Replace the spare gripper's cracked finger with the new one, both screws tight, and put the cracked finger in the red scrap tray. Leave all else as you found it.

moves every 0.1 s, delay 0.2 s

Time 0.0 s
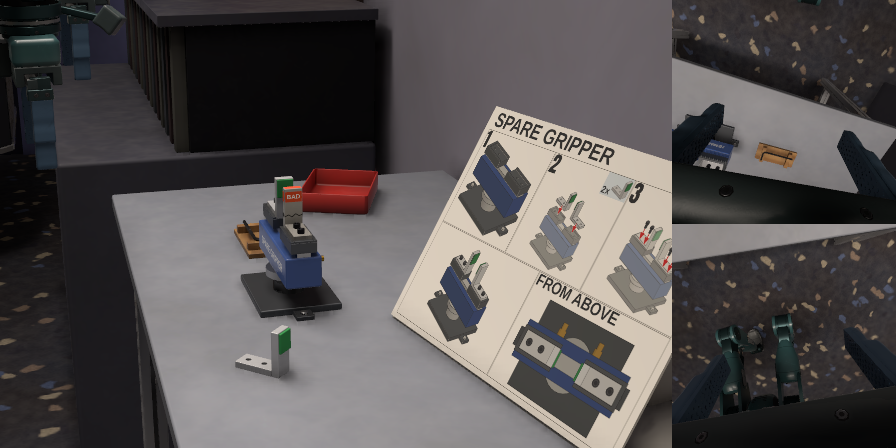C519 R422571526499600500536500407110e400528455 L414562603499600499464500593110e348520635

hold
R500498500 L500498500
R500493500e500493500 L500493500e500493500
R500487500e500486500 L500487500e500486500
R500481500e500481500 L500481500e500481500
R500477500e500479500 L500477500e500479499
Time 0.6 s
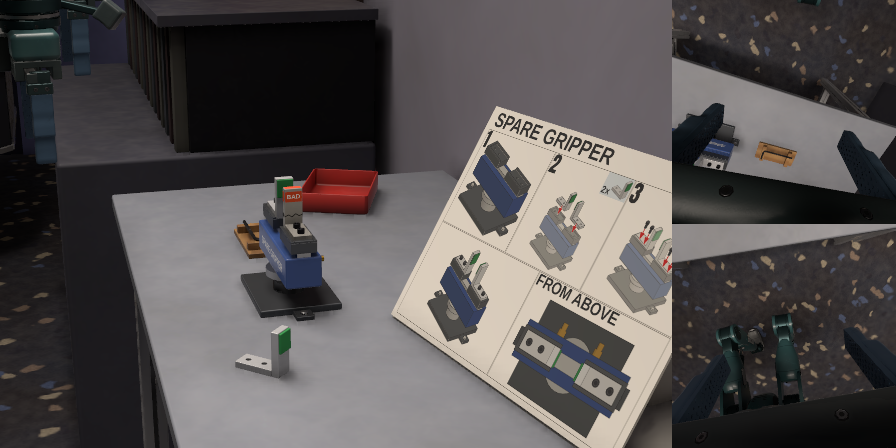C519 R422569526499600500536500407110e400527455 L414559603499600499464500593110e348519635

R500475500e500478501 L500475500e500479499
R500477500e500479501 L500476500e500480499
R500481500e500481500 L500481500e500481500
R500482500e500481500 L500482500e500481500
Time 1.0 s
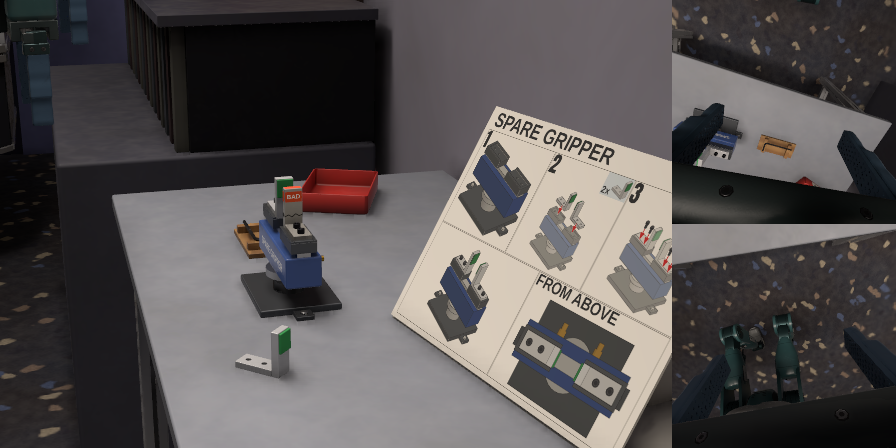C519 R422559526499600500536500407110e400518455 L414549603499600499464500593110e348510635

R500481500e500480500 L500481500e500480500
R500480500e500480500 L500480500e500480500
R500480500e500480500 L500481500e500480500
R500480500e500480500 L500480500e500480500
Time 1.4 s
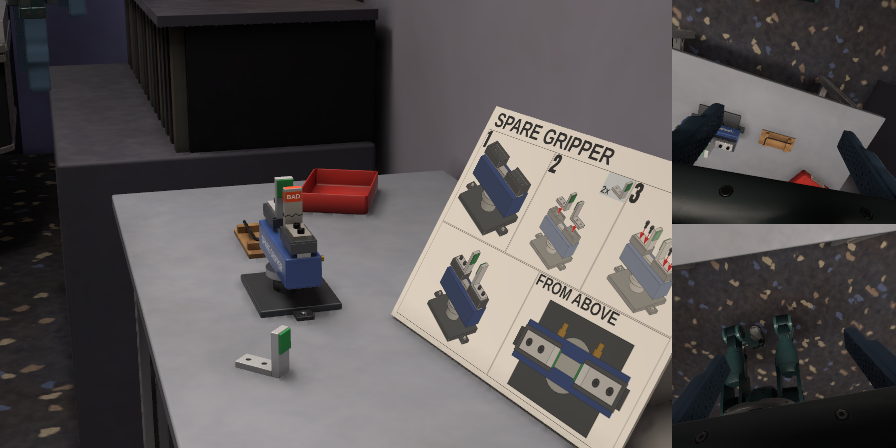C519 R422551526499600500536500407110e400509455 L414541603499600499464500593110e348501634

R500480500e500480500 L500480500e500480500
R500481500e500481500 L500481500e500481501
R500482500e500481500 L500481500e500481501
R500483500e501481499 L500483500e500481501
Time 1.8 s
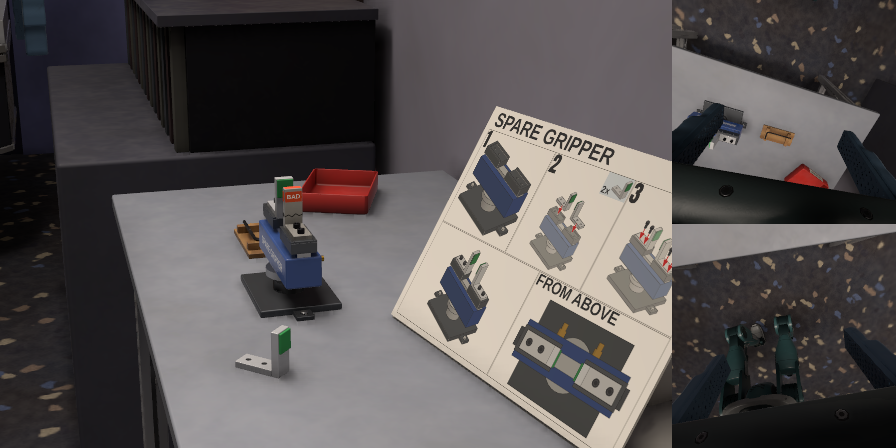C519 R422542526499600500536500407110e399500455 L414532603499600499464500593110e348492634

R500487500e501482499 L500487500e500481502
R500493500e501489499 L500494500e500489502
hold
hold
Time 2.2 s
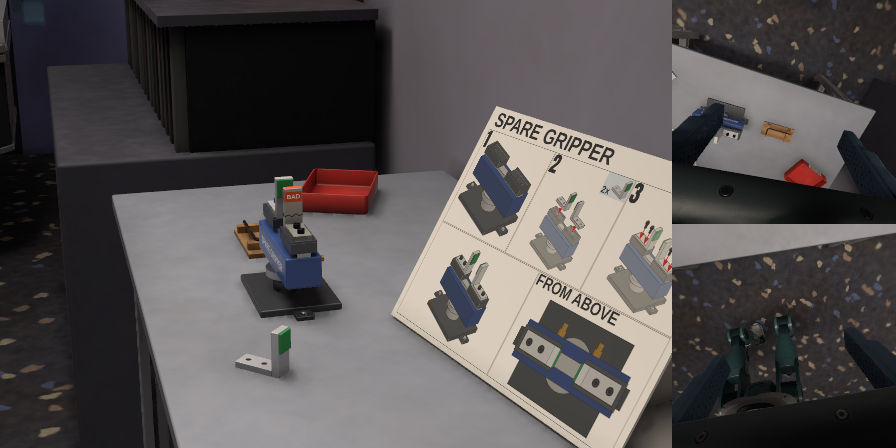C519 R421535526499600500536500407110e400491455 L414525603499600499464500593110e348484635

hold
hold
L500499500
B503498499
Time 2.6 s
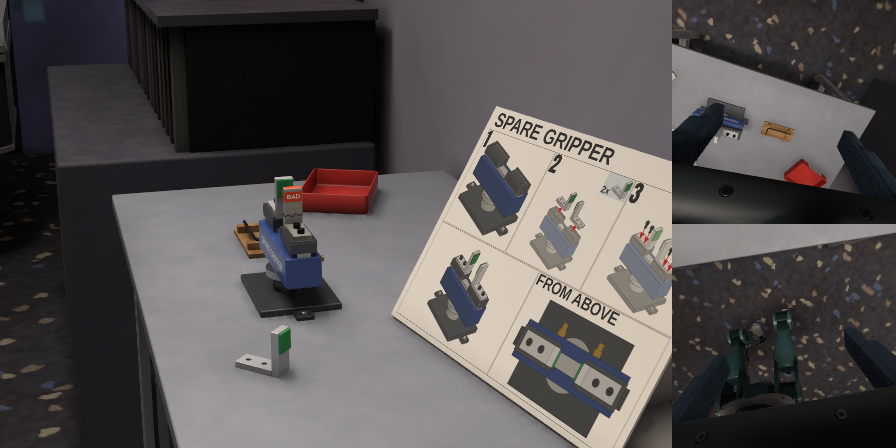C519 R422534526499600500536500407110e400491455 L414525603499600499464500593110e348483635

B512494497
B523489495
B534484493
B543479491
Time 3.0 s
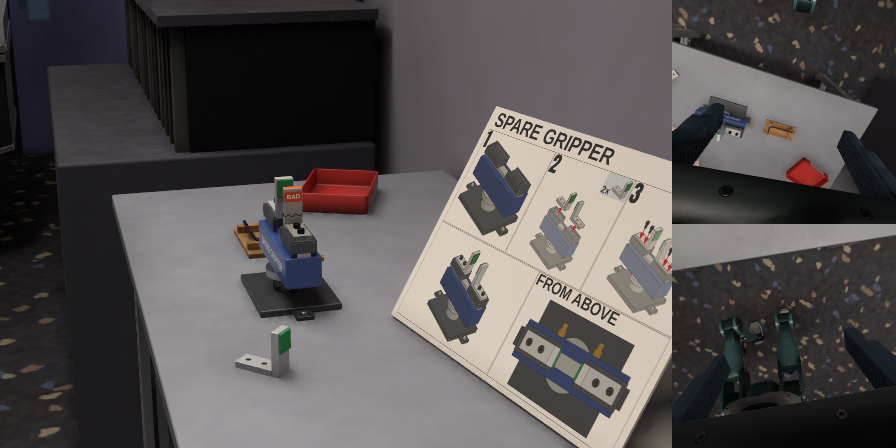C519 R424534525500600500536500407110e402491454 L417524602500600499465500594110e351483635

B550476489
B553474488
B555473487
B556473487
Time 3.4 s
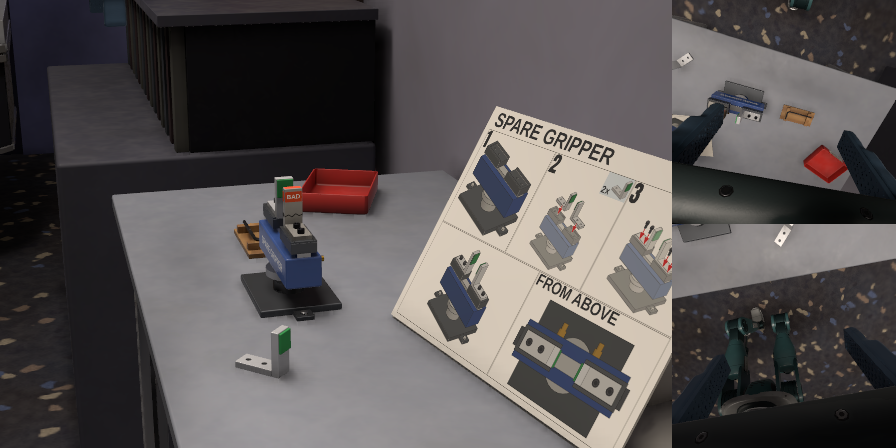C519 R443534521500600500533500406110e419491450 L438525598500600499467500594110e373483632

B552474488
B547477489
B540481491
B531485493
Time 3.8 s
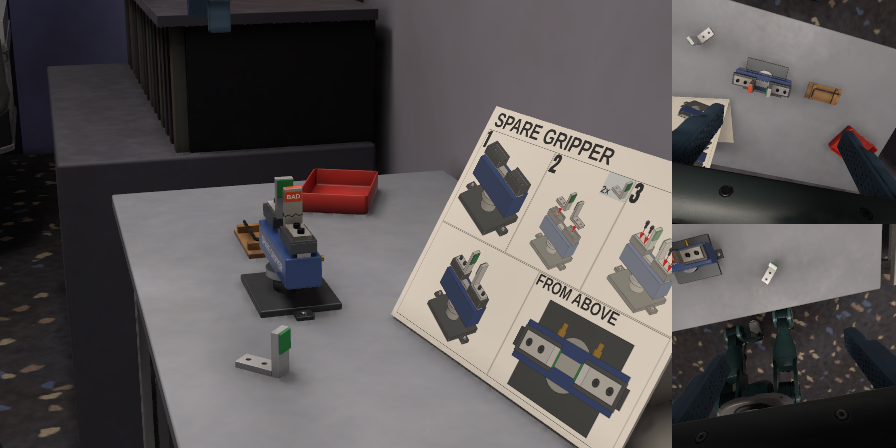C519 R473534513499600500529500404110e443491444 L471525589499600499471500596110e404483627

B519490496
B509496498
hold
hold
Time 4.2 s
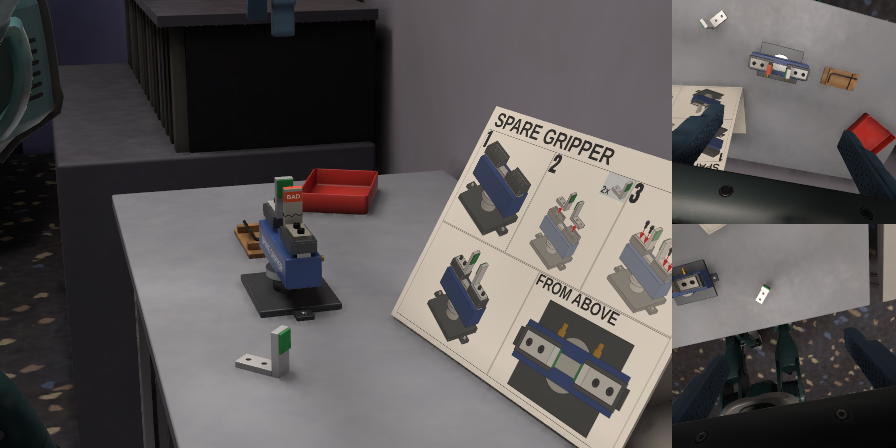C519 R486534508499600500527500404110e457491440 L485525585499600500473500596110e422483624

hold
hold
hold
hold
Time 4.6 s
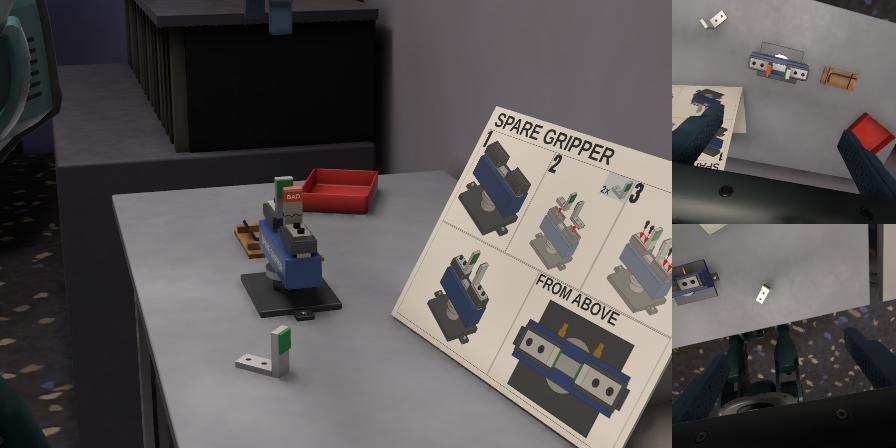C519 R485534509499600500527500404110e457491440 L484525585499600499473500596110e422483624

R498507511506500502460 L498510505498495500460
R496515523512500503460 L496522511497490499460
R494523536518500505460 L494534519495484499460
R491529546524500506460e512519495 L492542524494479499460e484513531
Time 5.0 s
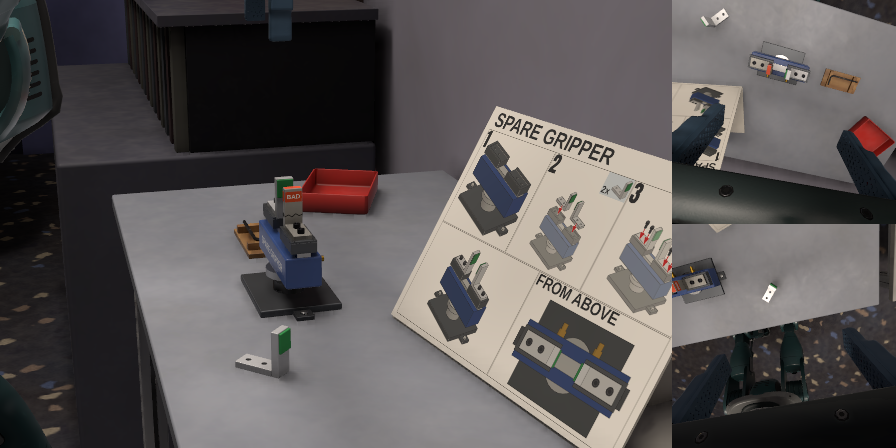C519 R484536512498600506527507404103e458492439 L484528587500600498468502595104e421484625

R491531549526500507460e513522494 L492546525493478500460e483514530
R491530549527500507460e516525496 L492546525493478500460e483517529
R491529549527500507464e518528498 L492546525492478501460e485525532
R491529549527500507500e520531502 L491547525492478502500e486533533
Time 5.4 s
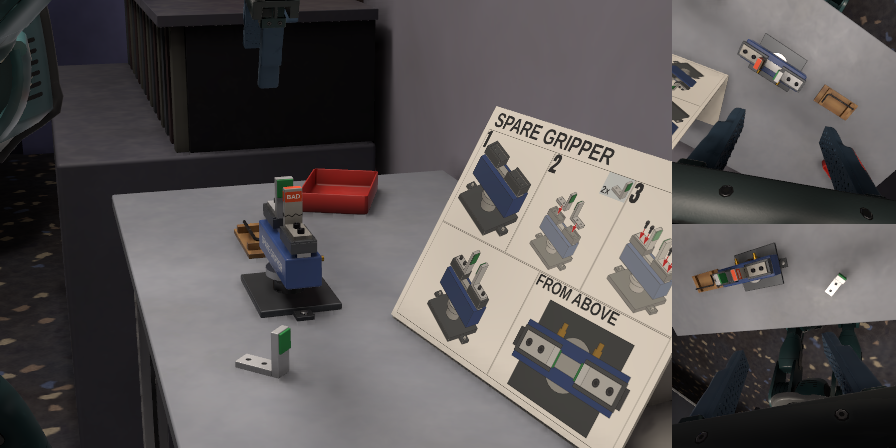C519 R481549531488591540525541412067e463499438 L481547597503599489440510580068e415489638

R491528549527500507500e521534506 L492546525492478502500e486537532
R492527546527500507500e522538509 L492546525492478502500e485540530
R493522537522500506500 L491546525492478503500e483538525
R496515526515501504500 L491546525492479504500e482537521
